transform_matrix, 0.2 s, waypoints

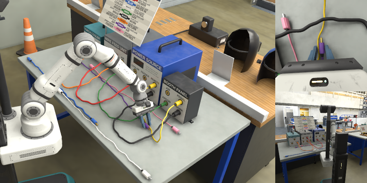R 620 -142 18, 15 -37 -92, -98 -16 -9, 28. Base. Camera 35 -1289 1162, 33 74 -59, 93 -36 7
matrix: 0.117 -0.982 0.149 0.620 -0.916 -0.164 -0.366 -0.142 0.384 -0.094 -0.919 0.018; gripper: 0.028
base: 0.000 0.000 0.000

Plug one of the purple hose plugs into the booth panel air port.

matrix: 0.117 -0.982 0.148 0.618 -0.915 -0.165 -0.368 -0.143 0.386 -0.093 -0.918 0.019
